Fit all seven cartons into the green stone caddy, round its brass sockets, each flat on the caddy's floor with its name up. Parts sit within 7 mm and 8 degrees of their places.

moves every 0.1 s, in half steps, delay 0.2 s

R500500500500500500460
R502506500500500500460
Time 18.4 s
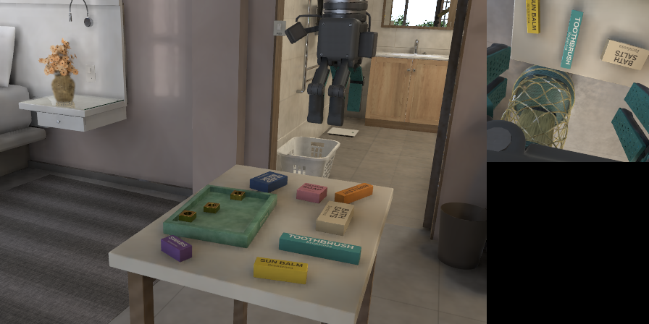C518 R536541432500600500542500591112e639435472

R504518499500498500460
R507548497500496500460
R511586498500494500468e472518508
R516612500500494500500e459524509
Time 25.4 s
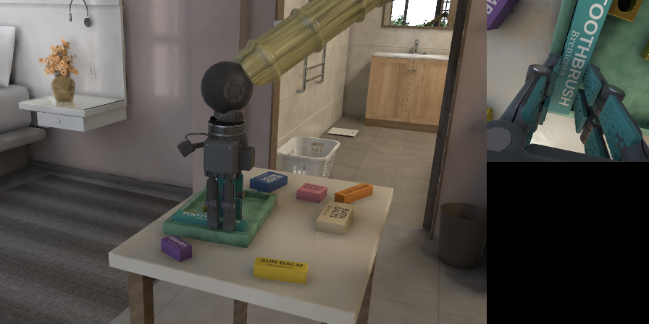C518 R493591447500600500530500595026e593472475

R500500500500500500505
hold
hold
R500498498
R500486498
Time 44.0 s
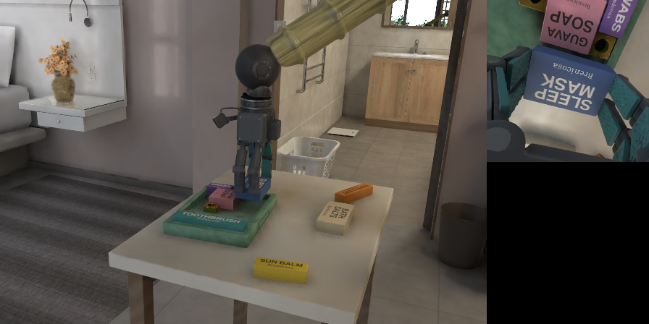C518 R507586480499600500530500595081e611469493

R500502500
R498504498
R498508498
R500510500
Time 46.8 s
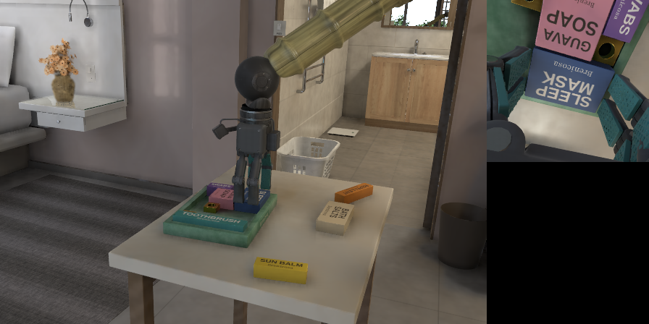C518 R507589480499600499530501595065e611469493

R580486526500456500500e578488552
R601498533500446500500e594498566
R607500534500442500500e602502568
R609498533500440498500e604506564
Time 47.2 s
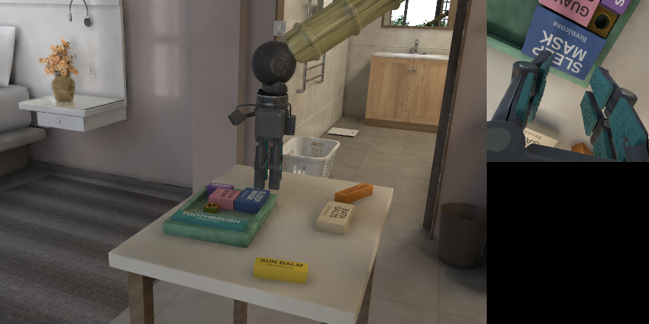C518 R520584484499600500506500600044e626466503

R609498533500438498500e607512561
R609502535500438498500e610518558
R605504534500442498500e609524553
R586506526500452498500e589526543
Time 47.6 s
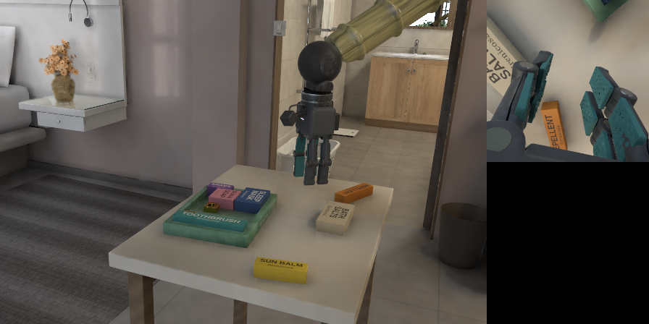C518 R543584492499600500461500592044e650469516

R556508515500468498500
R527508508500484498500
R508504502
hold
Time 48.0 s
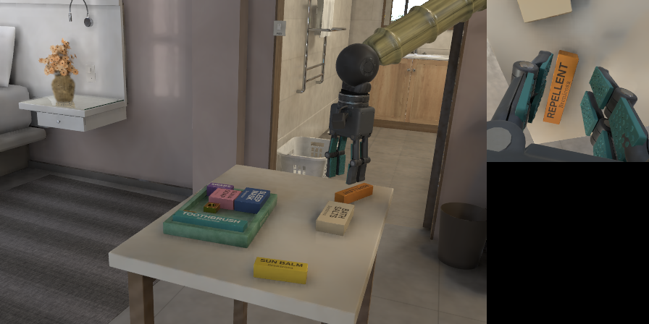C518 R559585497499600500435499576044e664473523

hold
R500502500
R500514500
R500528500
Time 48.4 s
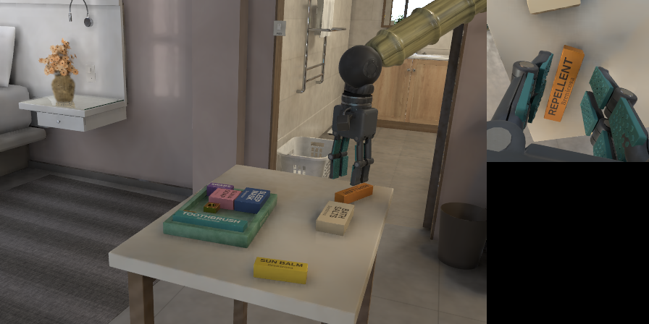C518 R560586497499600500434500575044e664473523

R500534498
R500532498
R500522500
R500512500500500500479
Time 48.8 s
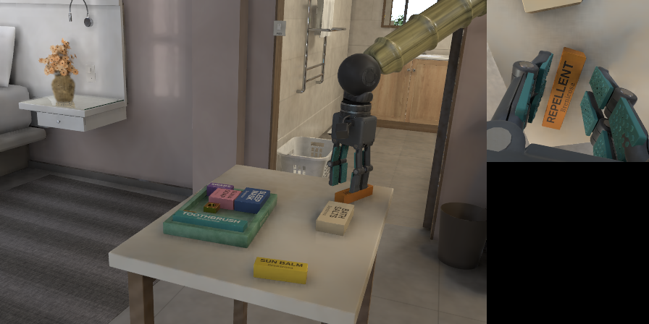C518 R560591497500600500434500575044e661474523

hold
hold
hold
hold
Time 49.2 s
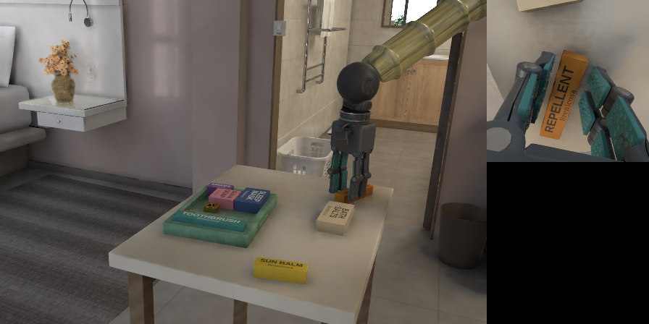C518 R560594497500600500434500575026e660475523

R500484498e508500502
R497464497500500500496e513494499
R479444493500496500500e502484490
R456436486500492500500e479480483
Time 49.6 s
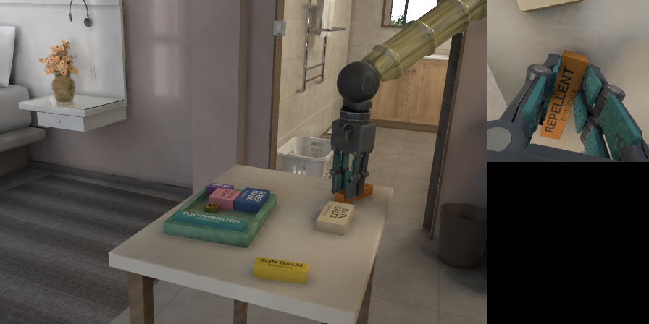C518 R560592497500600500434500575026e662474523

R424456475500486500500e442488477
R401484467500482498500e408500473
R389500465500478500500e392508470
R387500464500478502500e396512468
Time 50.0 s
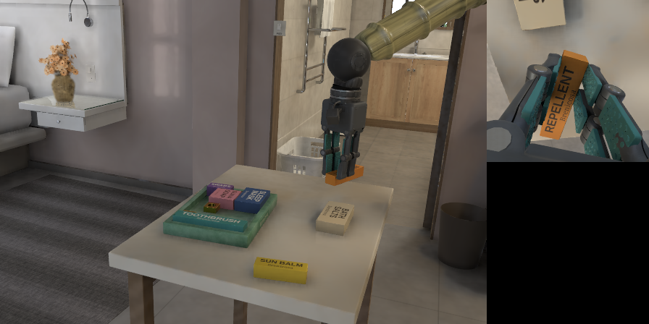C518 R548581493500600500429500570026e650472518

R388498462502478502500e399518465
R388500462502478502500e402524464
R387502464500478502500e404528462
R389500467500480502500e407532459
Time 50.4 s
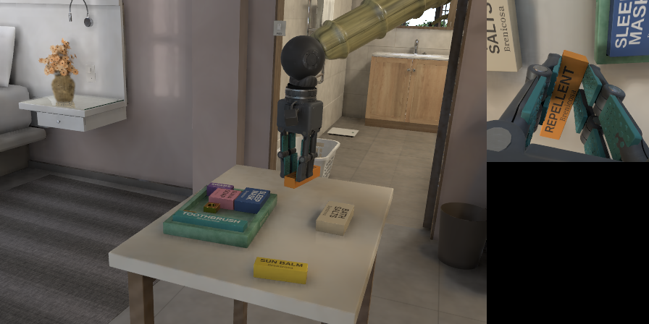C518 R523581485501600500418501557026e627476511

R387500464500480502500e408536455
R385500464502478502500e409538451
R389504465502478502500e411542449
R397508467502480502500
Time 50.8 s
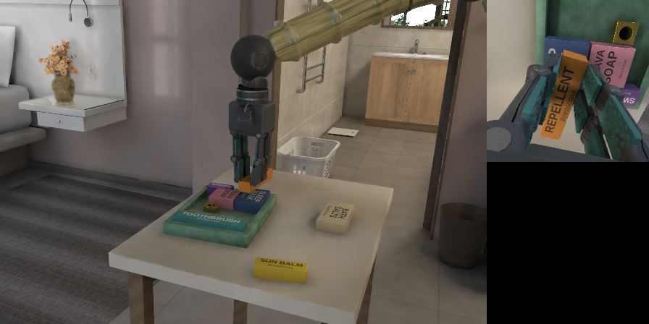C518 R499581477501600499410501543026e606484500

R423512477502486502500
R454512488500492502500
R480506496500496502500
hold
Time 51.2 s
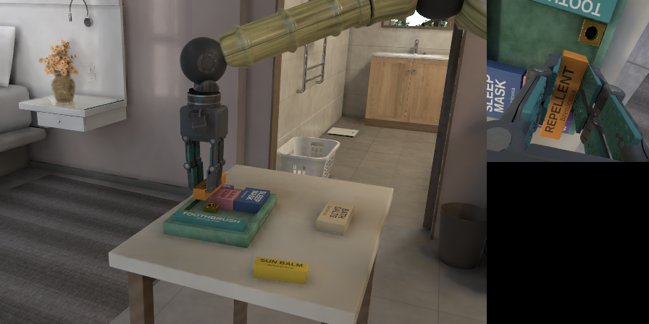C518 R480583471501600500405501532026e592492491

hold
hold
R500500502
R500502502502500502500
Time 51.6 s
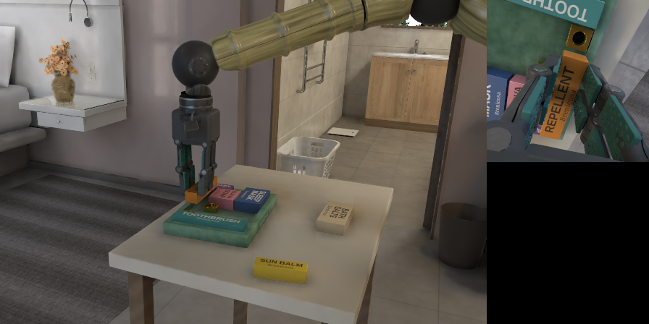C518 R478584470500600499405500531026e592492491

R500506502
R500508500
R500510500
R500510500
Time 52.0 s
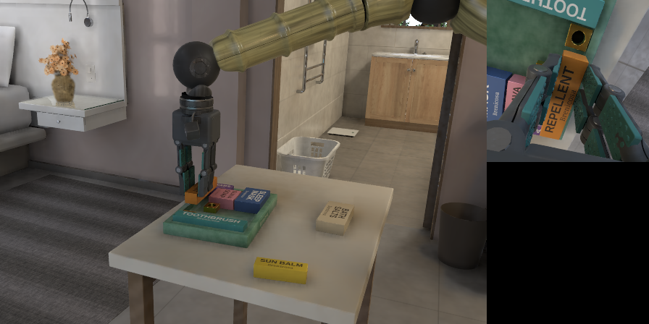C518 R478585471499600500405499530026e592492491

R500510500
R500510498
R500510498
R500510500
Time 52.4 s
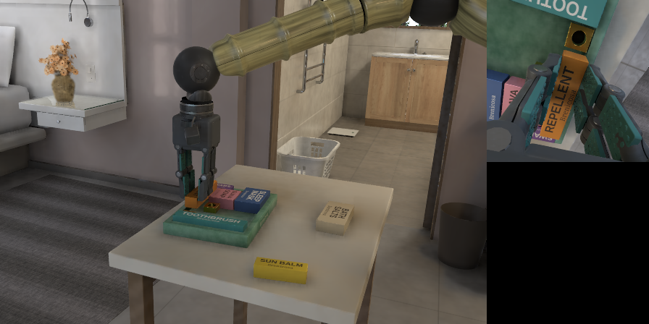C518 R478587471499600500405499531026e591493491

R500510500
R500512500
R500510498
R500506498
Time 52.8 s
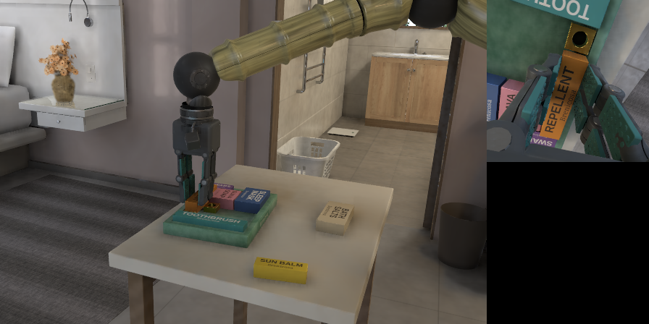C518 R478590471499600500405499531026e591494491

hold
hold
R500500500500500500510
R500500500500500500505
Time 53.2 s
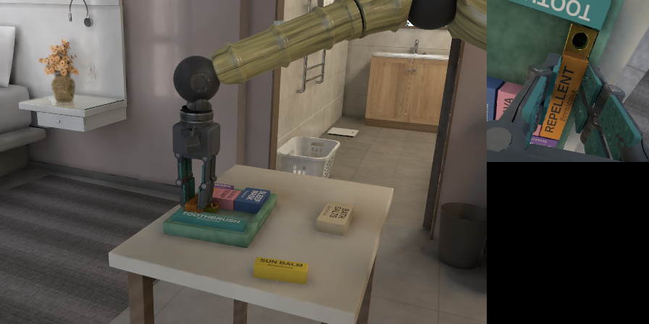C518 R478591471499600500405499531026e591494491

hold
hold
R500494498
R500478498
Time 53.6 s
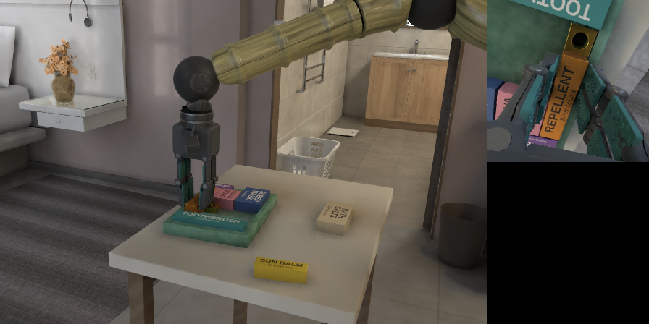C518 R478591471499600500405499531031e591495491

R503466495500500500540e508488502
R510464482500498500540e512484503
R525474461500498500540
R542488432500498498540
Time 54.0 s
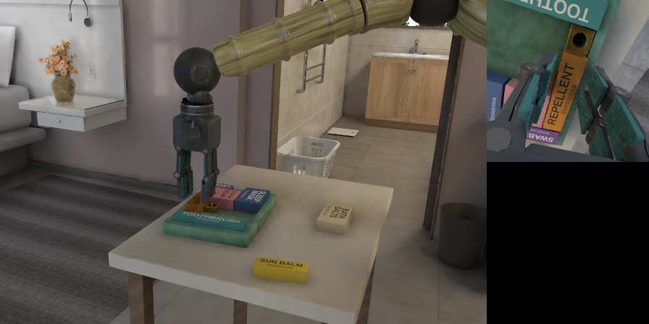C518 R479585469499600500405499530056e592492492

R557496410500496498528
R561498401500496500500e519460490
R562498399498496500500e515464489
R564500400498494498500e510466484
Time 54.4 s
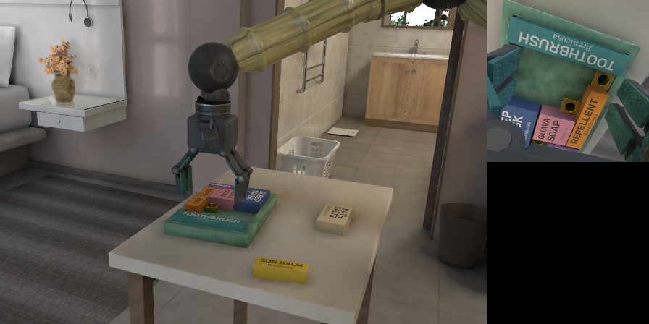C518 R490584451499600501404499528100e596483489

R562500399e507464477
R562500397500496500500e504466472
R562500399498496500500
R561506403498494498500
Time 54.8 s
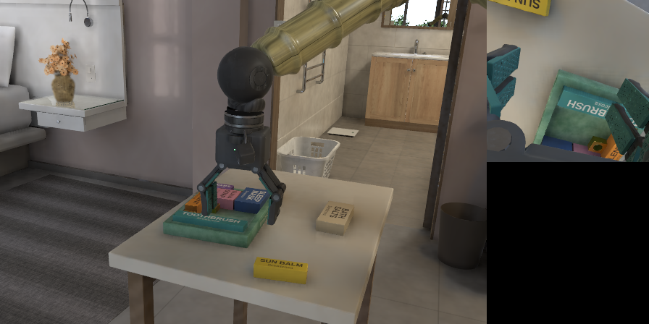C518 R504584430499600501403499525100e598475484

R552512415
R534514442498498500500e492492480
R519512469e493502494
R508508490
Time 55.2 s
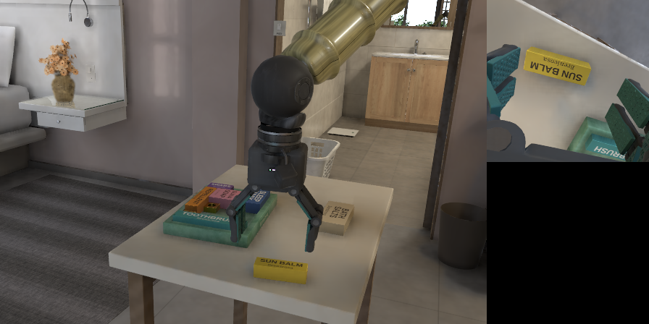C518 R515586412499600500402499522100e597469477

R500502498
hold
hold
hold
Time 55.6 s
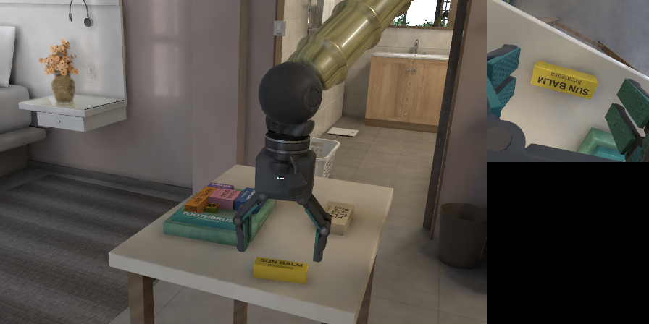C518 R516587411500600500402500522100e597470477

R500514500
R500528500
R500536500
R500532500
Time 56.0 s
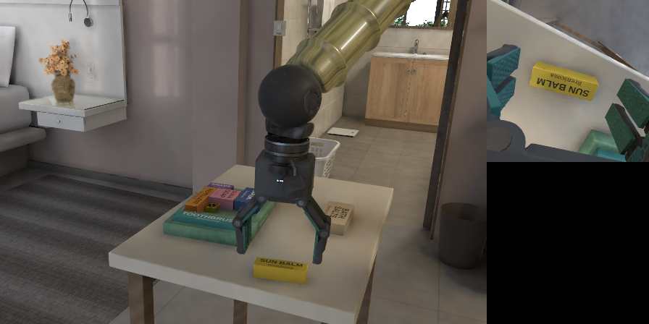C518 R516590411500600500402500522100e596471477

R500522498
R500512498502498500479
R500506500
R500502500500500500500
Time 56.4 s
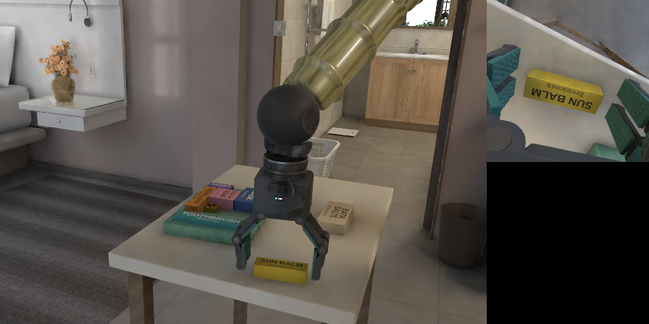C518 R516595411500600500402500521100e593473476

hold
R500496500
R500482500e507498506
R499466504500500500496e514492509
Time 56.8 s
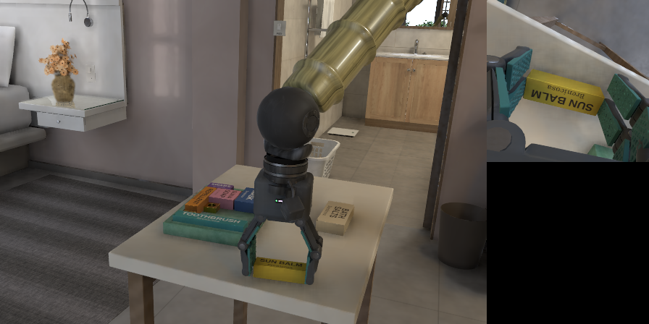C518 R516595411500600500402500521082e593473476

R493446523500502500500e525484518
R483436547e533486528
R472456586500504500500e533502544
R461484618500506500500e527520553
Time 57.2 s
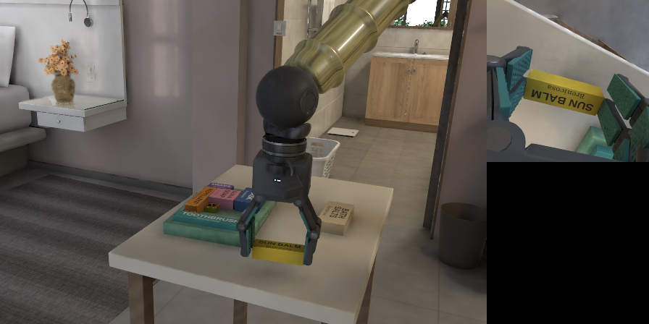C518 R514585416499600500402499522081e599470480

R456500632500508500500e521530554
R456502632500508500500e516532549
R456502630502506500500e513534544
R460508622502506500500e508534537
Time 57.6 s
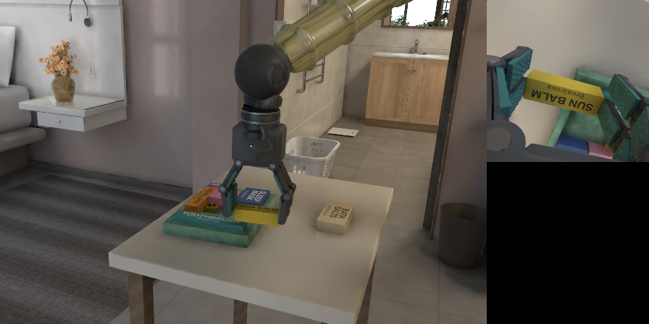C518 R505583443500600499404500527081e604476492

R470514590e503528523
R482512551502502500500e499518512
R491506521
hold
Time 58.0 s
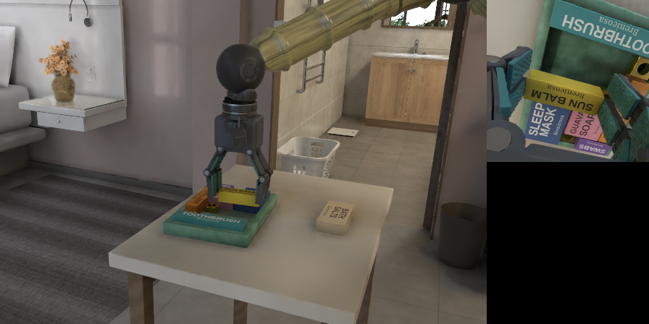C518 R498585463500600499405500530081e604483498

hold
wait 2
R500502498
R500504500500502502500
R500506500
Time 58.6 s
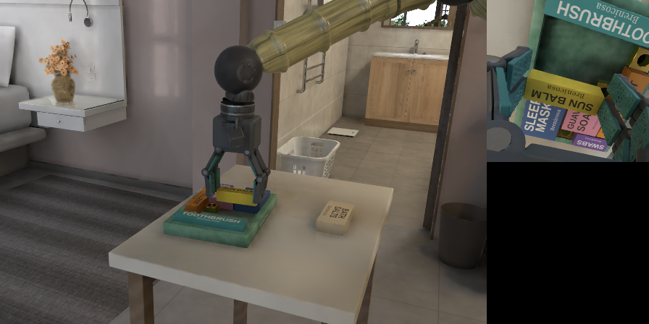C518 R498585464500600500405500530081e604483498

R500508500500500500500
R500510498
R500512498
R500510500
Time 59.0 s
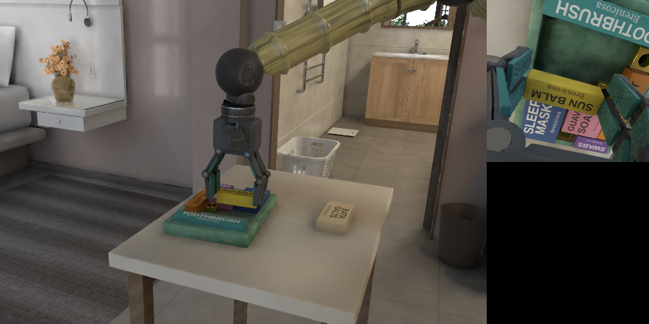C518 R498587464499600500405500531081e604483498

R500510500
R500510500
R500510498
R500510500
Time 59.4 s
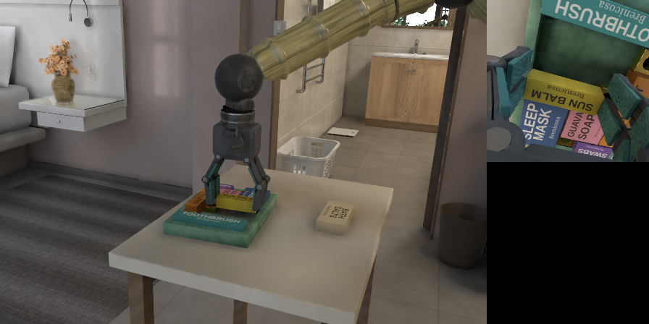C518 R498590464500600500405500531081e603484498

R502510500
R502510502
R500508500
R500504500
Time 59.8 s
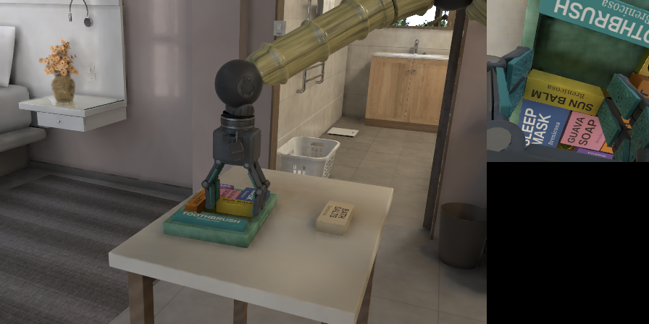C518 R498592464500600500405500531081e603485498

R500500500
hold
hold
hold
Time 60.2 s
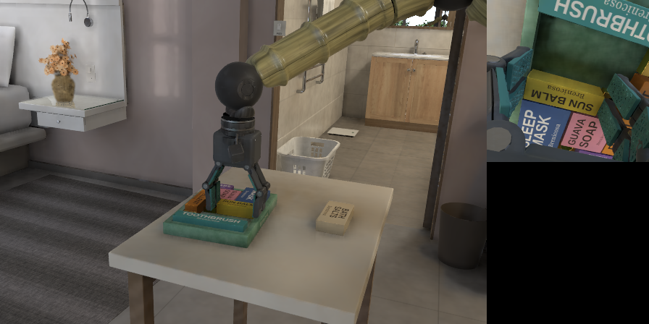C518 R498593464500600500405500531081e603485498

hold
hold
R500500498500500500510
R500500498500500500506
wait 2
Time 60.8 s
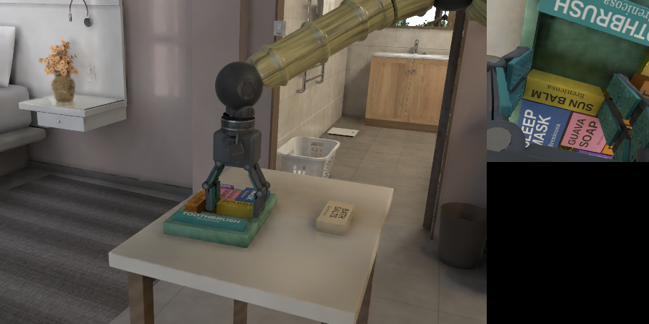C518 R498593464500600500405500531086e603485498

R500492500
R500478500
R506464499500500500485
R520458500
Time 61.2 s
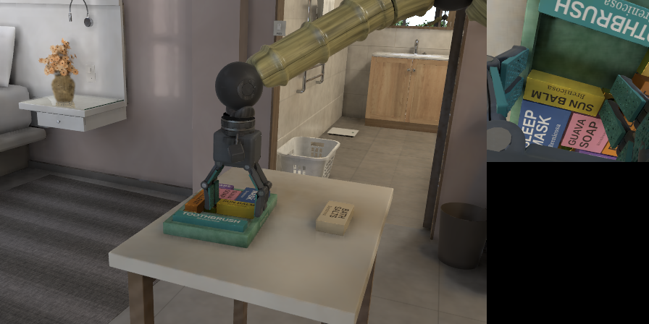C518 R498592464500600500405500531087e603484498

R548464505500502500500
R590482512500504500500e572466537
R621494517500506500500e594466548
R633498518500506500500e602468548
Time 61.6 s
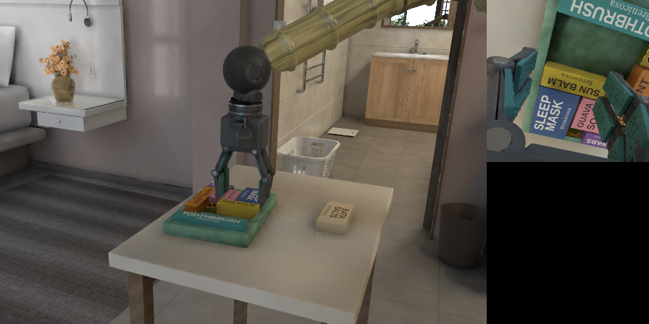C518 R506584465499600500405499532072e613477502

R634500516500506498500e605470544
R634502514498506498500e603478542
R618506512498506498500e593486535
R582510510e561494522
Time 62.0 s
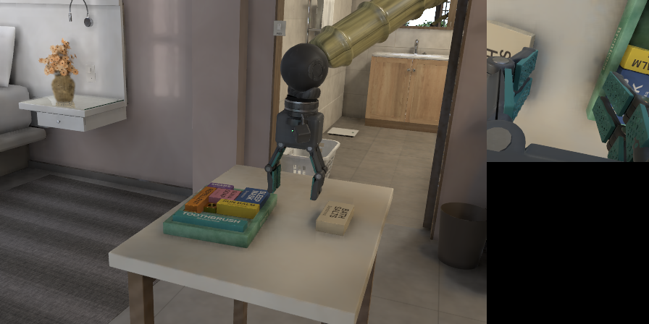C518 R534584469499600500407499536072e636471512

R544510506e530500513
R516506502e509502504
Re498502500
hold
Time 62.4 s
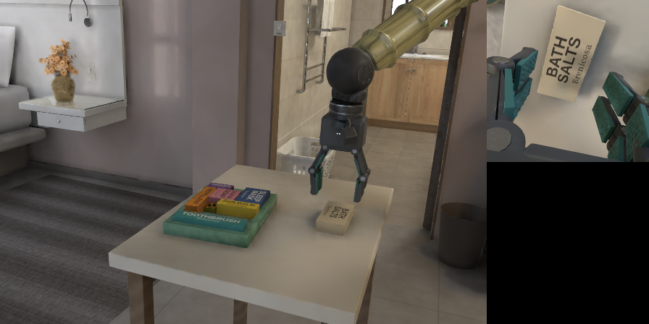C518 R549586471499600500407499538072e646470516

hold
R500514498
R500528498
R498534500
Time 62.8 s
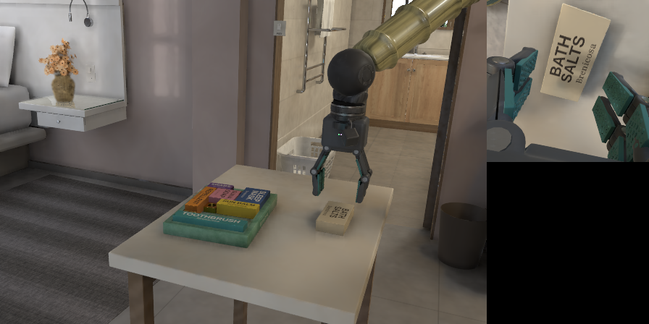C518 R550586471499600500407499538072e645470515

R498530500
R500520500
R500510498500500500478
R500504498
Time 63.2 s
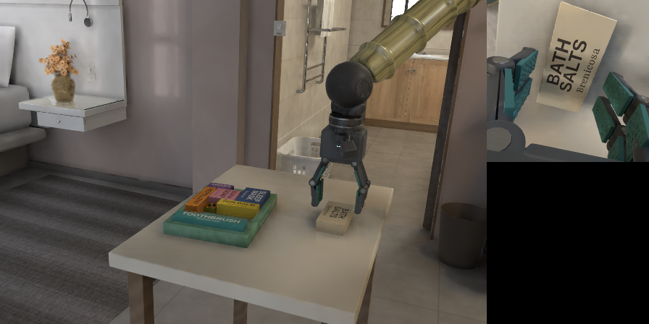C518 R549593471500600500407500538072e642472515

hold
hold
R500496500
R500484500e508498502
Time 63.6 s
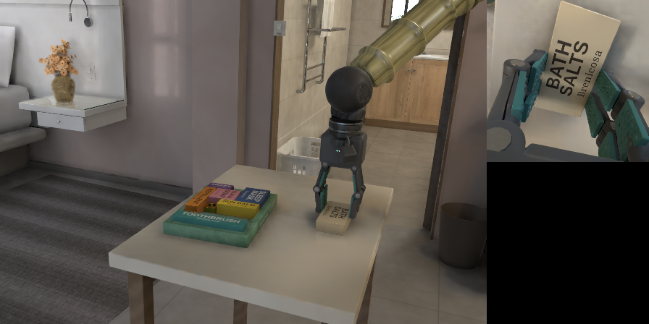C518 R549594471500600500407500538054e641472515

R498466500502502500496e515492499
R487444495502510500500e512480490
R473434492500522500500
R452456487500538500500
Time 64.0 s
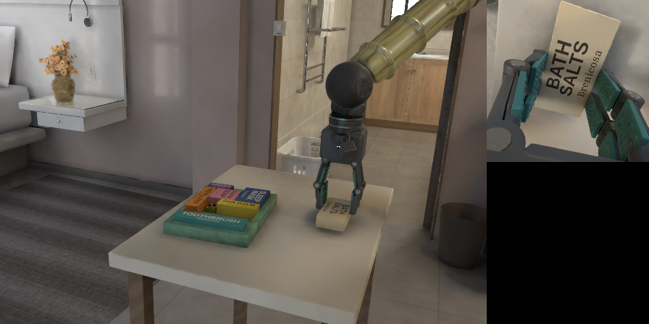C518 R549589471500600500408499539054e644470515

R434484483500552500500
R424498481500558500500
R424498481500558500500e433488452
R427498479500560502500e435492453
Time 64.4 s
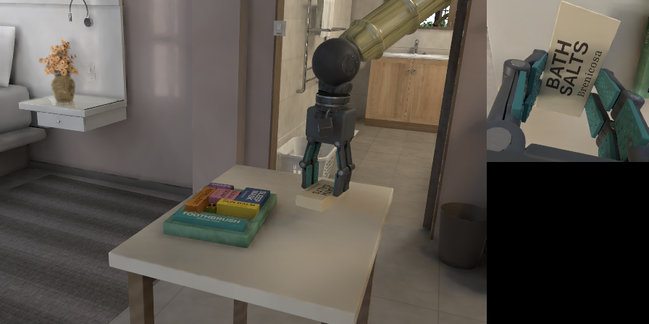C518 R538581468500600500425500566054e633465505

R428500482500560502500e438492449
R426500481500558502500e437494445
R426498481502558502500e439498445
R426498481502558500500
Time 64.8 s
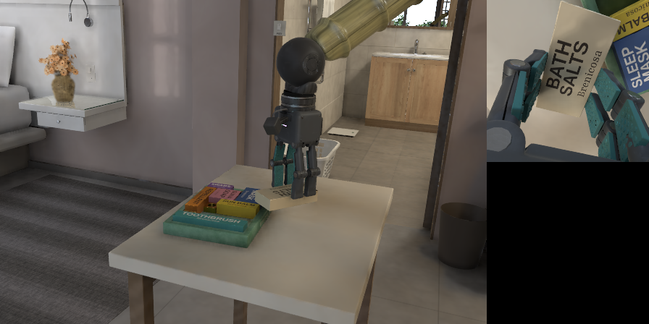C518 R522581464500600499461501592054e619463494

R429498480500558500500
R429502480500558502500
R434506483502554502500
R451510489502538502500
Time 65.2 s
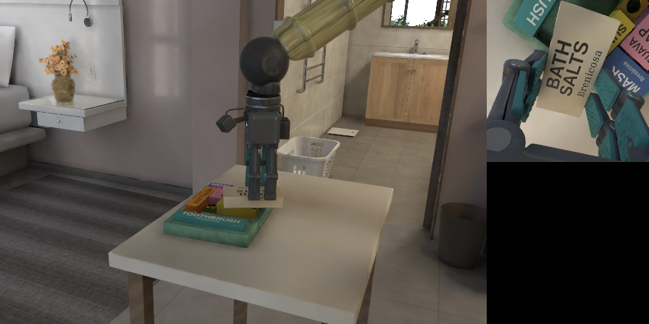C518 R505581460500600500505500600054e605464481

R471512493500524502500
R488508497
Re497504503
hold
